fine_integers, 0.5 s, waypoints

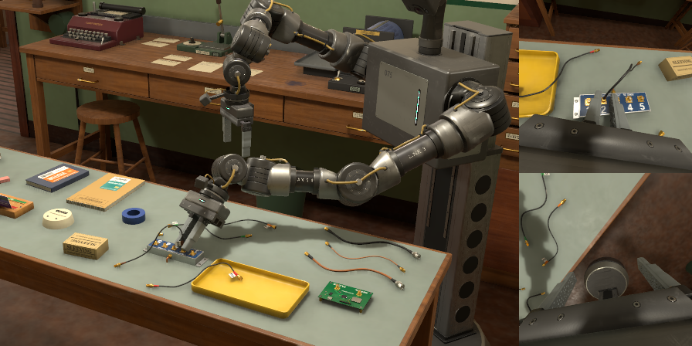R 576 -124 152, 0 0 -100, 0 -100 0, 110. L 832 138 38, 68 27 -68, 37 -93 1, 15. Camera 1332 1505 849, -42 -82 -40, -89 45 2
57607,-12389,15222,-31413,13,9,11000,83160,13796,3793,-27014,-5293,-11806,1528

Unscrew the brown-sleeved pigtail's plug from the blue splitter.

57627,-12342,15219,-31420,17,5,11000,83201,14242,3860,-29759,6405,-13052,1585
